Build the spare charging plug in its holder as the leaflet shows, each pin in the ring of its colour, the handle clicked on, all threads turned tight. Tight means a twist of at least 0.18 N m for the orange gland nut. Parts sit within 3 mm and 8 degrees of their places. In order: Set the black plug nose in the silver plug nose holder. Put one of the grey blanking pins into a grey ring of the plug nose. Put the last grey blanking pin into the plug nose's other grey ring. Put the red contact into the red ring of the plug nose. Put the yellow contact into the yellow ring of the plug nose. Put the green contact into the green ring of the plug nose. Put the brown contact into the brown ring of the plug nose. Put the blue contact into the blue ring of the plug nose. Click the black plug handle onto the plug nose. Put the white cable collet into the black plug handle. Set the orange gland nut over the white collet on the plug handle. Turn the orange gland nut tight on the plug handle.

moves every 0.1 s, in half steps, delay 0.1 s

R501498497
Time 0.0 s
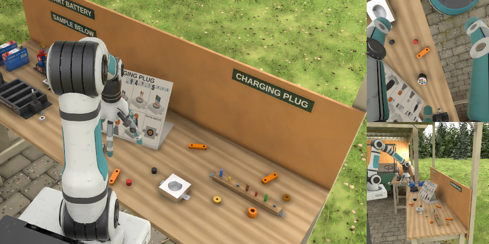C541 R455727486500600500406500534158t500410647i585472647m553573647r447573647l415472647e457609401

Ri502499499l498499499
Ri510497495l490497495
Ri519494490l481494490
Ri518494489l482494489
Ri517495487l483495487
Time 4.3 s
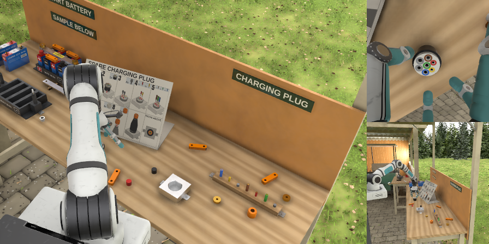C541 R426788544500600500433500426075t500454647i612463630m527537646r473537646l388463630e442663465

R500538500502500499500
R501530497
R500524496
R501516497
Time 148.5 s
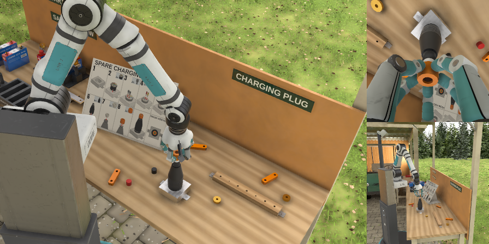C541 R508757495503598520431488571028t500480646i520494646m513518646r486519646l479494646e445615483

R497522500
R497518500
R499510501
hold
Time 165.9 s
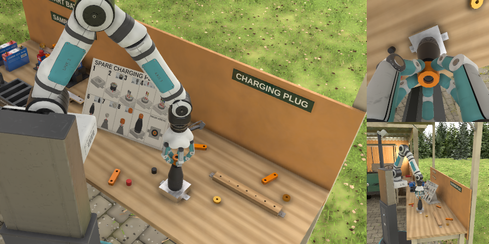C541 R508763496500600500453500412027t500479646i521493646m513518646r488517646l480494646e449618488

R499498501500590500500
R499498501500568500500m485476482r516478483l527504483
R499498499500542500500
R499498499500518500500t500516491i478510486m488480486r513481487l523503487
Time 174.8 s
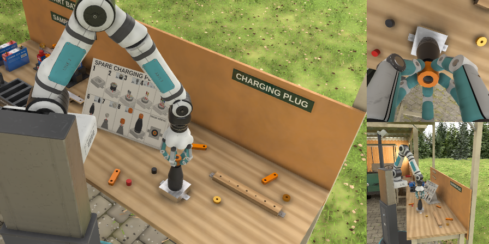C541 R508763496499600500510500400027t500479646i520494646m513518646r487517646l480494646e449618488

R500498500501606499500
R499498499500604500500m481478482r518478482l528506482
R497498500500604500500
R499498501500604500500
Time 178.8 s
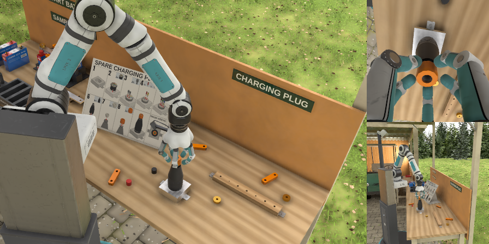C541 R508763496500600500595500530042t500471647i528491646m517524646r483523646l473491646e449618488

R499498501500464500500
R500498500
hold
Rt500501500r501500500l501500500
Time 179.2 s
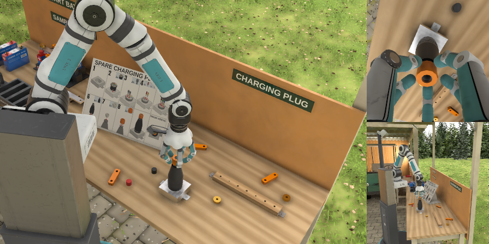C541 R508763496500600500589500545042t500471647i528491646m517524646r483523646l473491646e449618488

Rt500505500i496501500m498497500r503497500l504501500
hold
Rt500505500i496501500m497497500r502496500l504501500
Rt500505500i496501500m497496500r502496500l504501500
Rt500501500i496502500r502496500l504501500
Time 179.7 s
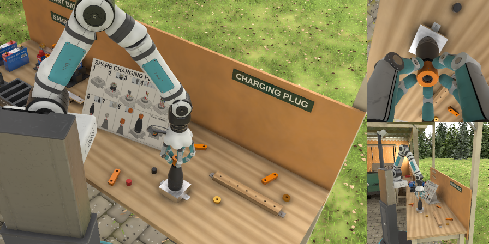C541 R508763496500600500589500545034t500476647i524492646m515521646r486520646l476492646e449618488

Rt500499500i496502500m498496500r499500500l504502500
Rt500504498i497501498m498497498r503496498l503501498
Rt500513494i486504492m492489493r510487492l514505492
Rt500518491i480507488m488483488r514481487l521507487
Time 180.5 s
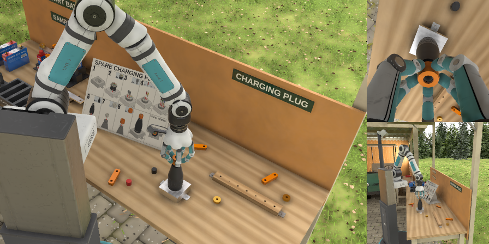C541 R508763496500600500595500533028t500479646i521493646m514518646r487518646l480494646e449618488

R500498500500584500500
R499498501500594500500t500516492i479506488m486483488r513482488l520506489
R497498500499596499500t500518490i477507486m485481486r515480485l522506486
R497498500499596499500t500520489i474507484m483479484r516477483l525507484
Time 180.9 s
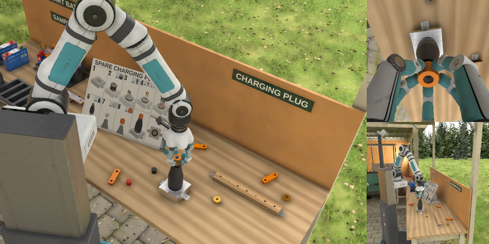C541 R508763496500600500597500476028t500479646i521494646m513518646r487518646l480494646e449618488

R499498501500594500500t500521488i473508482m482478482r517476482l526508483
R500498500500594500500
R499498499500596500500
R499498499500596500500
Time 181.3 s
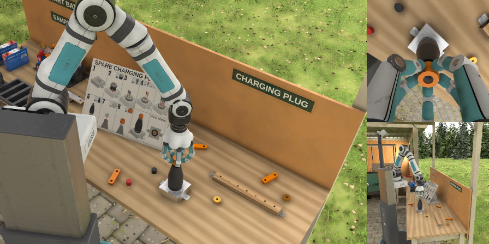C541 R508763496500600500551500414027t500479646i521494646m513518646r487518646l480494646e449618488

R497498500500596500500t500519489i475506485m484480485r516479484l524507485
R499498501500596500500t500515493i481505490m487485490r513483489l518505490
R499498501500592500500t500517491i479507487m484484487r513480487l521504488
R500498500500578500500t500519490i477511485m479483485r512476485l525501486
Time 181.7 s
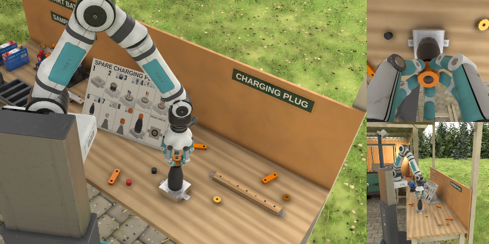C541 R508763496499600500483500401027t500479646i519490646m517515646r491520646l479498645e449618488

R500498500499558499500t500520487i475514482m476482482r511473482l528499483
R500498500499532499500t500520488i476516483m474484482r509472483l528497484
R499498501500512500500i476517483m473485482r507472483l528495484
Ri477518483m472486483r507471483l528494484
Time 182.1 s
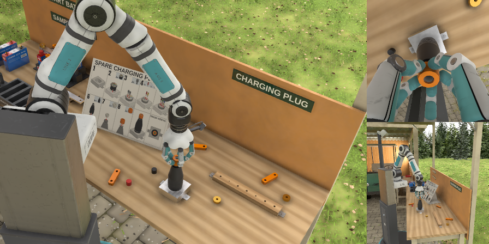C541 R508763496500600500459500409027t500480646i519489645m518514645r493520645l480499645e449618488

Ri477519482m471486482r506471482l529493483
Rt500516491i480514486m476487486r507476486l524496487
Rt500506497i492506496m492494496r503491496l509499496
Rt500499500i500499500m501500500r501500500l500501500
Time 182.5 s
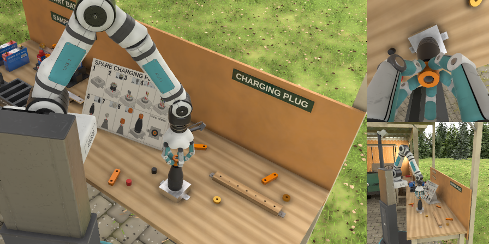C541 R508763496499600500459500409028t500479646i519489645m518514646r492521646l479498645e449618488

Rr500501500l499500500
Ri501500500m500501500r499500500
Rt500499500l500498500
Rt500498499i502500499m500502499r498501499l498498499
R499498499t500493500i507500500m501507500r494503500l494495500
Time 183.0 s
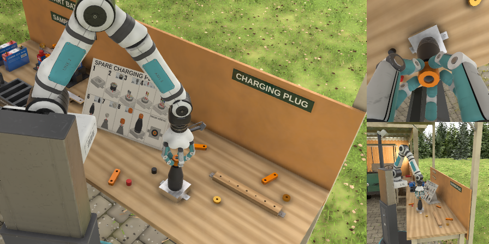C541 R508763496499600500458500409032t500477646i521487646m520515646r492523646l477499646e449618488

Rt500491500i510500500m502512500r490506500l490492500
Ri508501501m501510501r491504501l493493501
Rt500496500i505502501m499505501r494502500
hold
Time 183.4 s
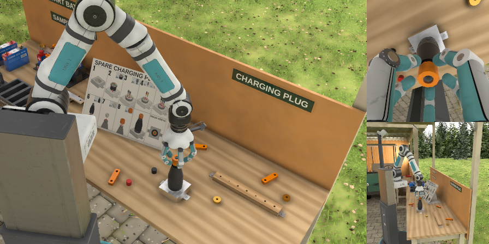C541 R508763496499600500457500410049t500468646i529488646m521526646r483527646l469491646e449618488

R499498501r499499500
R499486501
R499470499
R500460497
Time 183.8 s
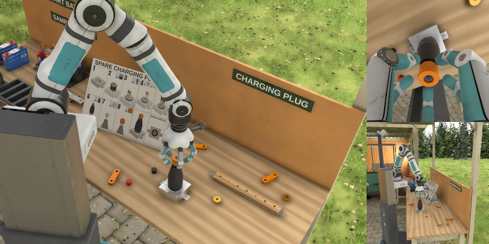C541 R508762496499600500457500410050t500467646i531490646m520526647r481527646l469490646e448618488

R500458494
R507454479
R515450459
R519446449
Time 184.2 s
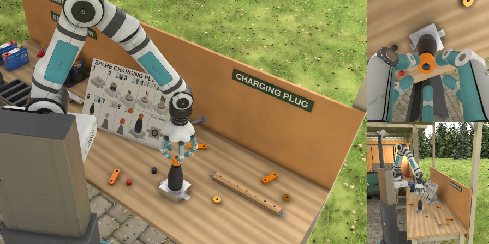C541 R510752492500600500457500409049t500467646i531490646m520526647r481527646l469490646e441614485

R518446450
R515456462
R510470476
R504486490
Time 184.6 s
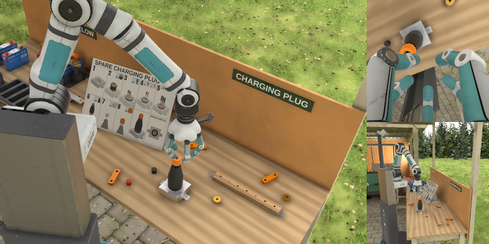C541 R513742483500600500457500410049t500467646i531490646m520526647r481527646l469490646e437612482

hold
hold
hold
hold
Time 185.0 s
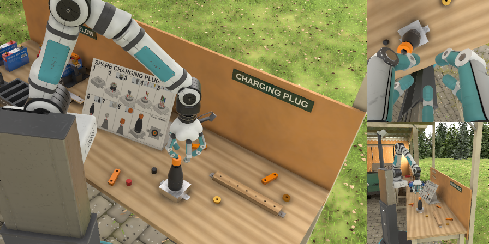C541 R514741482499600500457500410049t500467646i531490646m520526647r481527646l469490646e436612482

hold
hold
R500498500
hold
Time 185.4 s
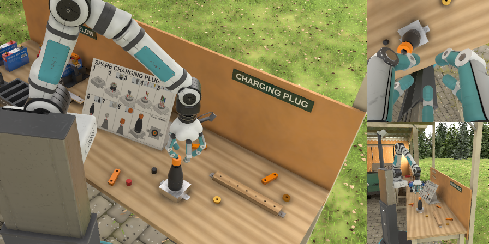C541 R514741482499600500457500410049t500467646i531490646m520526647r481527646l469490646e436612482

hold
hold
hold
hold
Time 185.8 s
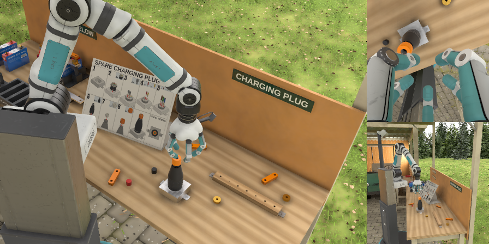C541 R514740482499600500457500410049t500467646i531490646m520526647r481527646l469490646e437612482

done
